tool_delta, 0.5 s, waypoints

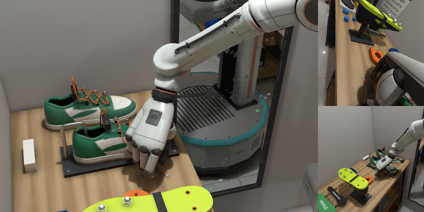R -6 907 869, 0 100 0, -43 0 -90, 8, tips 24 45 154, 25 88 157, 9 62 106, -14 57 94, -31 55 85. Base. Camera 918, 0 62 78, 100 0 0

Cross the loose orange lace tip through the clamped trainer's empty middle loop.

R503501515500500501496t500504501i500496500m500500500l500500500 B500500500
